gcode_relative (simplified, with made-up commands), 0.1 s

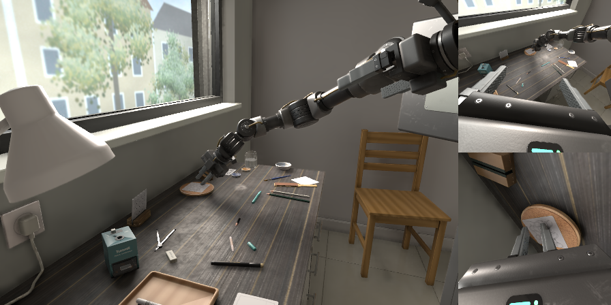R 565 -692 43, 55 -33 -77, -44 67 -60, 24. L 378 -23 440, 22 -88 -41, -97 -18 -15, 110. Camera 770 412 461, -27 -93 -26, -96 28 -1

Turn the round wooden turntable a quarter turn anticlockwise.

T1 G91 G1 X-0.7 Y0.7 Z3.9 A0.0 B0.0 C-0.4 S35.8
T2 G91 G1 X0.6 Y-0.6 Z-2.0 A0.0 B0.0 C0.5 S70.0
